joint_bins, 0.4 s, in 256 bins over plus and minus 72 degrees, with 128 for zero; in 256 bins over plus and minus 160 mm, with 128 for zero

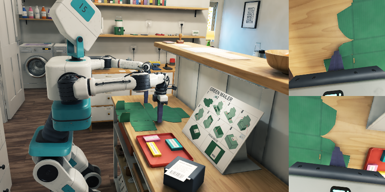R joints 95 4 -102 64 100 -82 58, 532 -4 831, 0 -1 -100, 0 -100 1, 0. L joints 88 52 -89 80 -92 89 -152, 531 356 830, 0 1 -100, 0 -100 -1, 0. Torso joints 280. Base. Camera 132 -1316 1400, 22 93 -29, 98 -22 3

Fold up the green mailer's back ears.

125 130 127 130 125 131 128 0 125 129 127 127 127 124 126 0 128 128 128 128
